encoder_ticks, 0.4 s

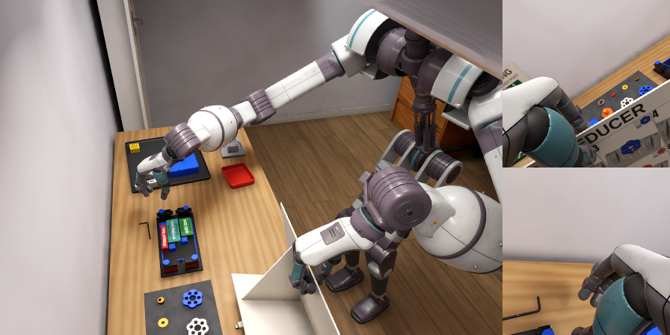R joints 76 23 -45 75 12 -99 78, 902 -234 95, -1 1 -100, 61 -79 -1, 40, tips 22 28 153, 34 88 155, 9 89 154. L joints 69 56 -25 102 64 -82 9, 754 402 296, 1 0 -100, -96 28 -1, 0, tips 21 -47 153, 30 -66 155, 6 -67 154. Torso joints 479. Base. Camera 1109 751 943, -40 -69 -61, -87 49 3
2915,2305,1538,2900,2185,927,2935,40,22,28,153,34,88,155,9,89,154,2833,2690,1769,3206,2776,1115,2155,0,21,-47,153,30,-66,155,6,-67,154,479,0,0,2048

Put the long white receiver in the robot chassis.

2936,2299,1563,2812,2150,858,3049,40,22,28,153,34,88,155,9,89,154,2835,2690,1769,3207,2776,1113,2155,0,22,-57,150,30,-59,152,6,-63,152,478,0,0,2048
